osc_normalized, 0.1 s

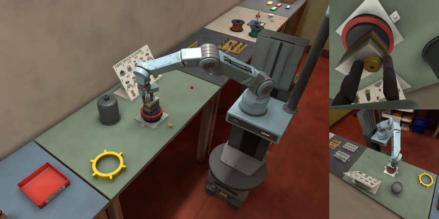R 489 -470 149, 0 0 -100, 91 -42 0, 35. Camera 1303 264 1040, -61 -45 -66, -60 80 0

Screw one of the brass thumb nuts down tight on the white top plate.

[0.004, 0.023, -0.002, 0.000, -0.001, 0.334, 0.02]
